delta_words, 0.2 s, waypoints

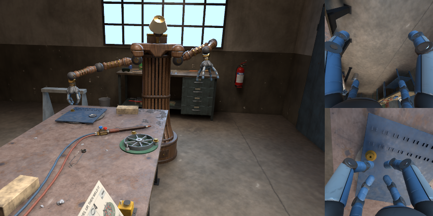R -900 698 2258, 1 100 0, 82 -1 -57, 44, tips 0 -32 179, 32 0 179, 0 32 179, -32 0 179. L 466 408 2267, 7 95 -32, 55 23 80, 195, tips 0 110 179, 110 0 179, 0 -110 179, -110 0 179. Base. Camera 1571, 1 31 95, 100 -3 0

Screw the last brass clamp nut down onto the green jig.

R left 31 down 9 away 11 ccw 9t500499499i500501500m500500500r500499500 L right 0 B500500500
